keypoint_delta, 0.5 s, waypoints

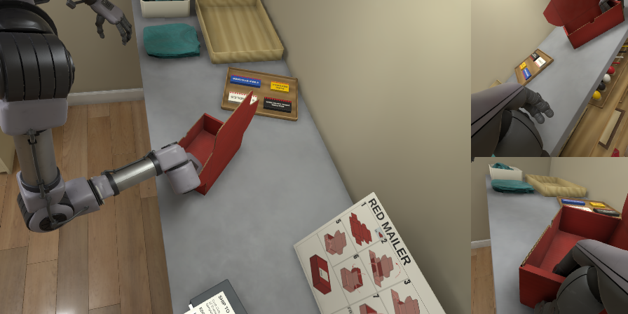R -74 959 630, -39 90 18, 49 3 87, 5, tips 17 30 124, 21 49 125, 5 50 126, -11 51 121, -29 50 109. L -349 844 1127, 1 100 0, -98 1 20, 73, tips 15 -3 124, 24 -91 126, 5 -91 125, -15 -91 121, -37 -91 109. Base. Camera 986, 10 80 59, 99 -12 0

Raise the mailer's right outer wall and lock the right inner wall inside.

R499489498494499496501499508t500496500i500504500m500504500r500505499l499503500 L501500500493499501502501498t500500501i500500500m500500500r500499500l500500500 B500500500
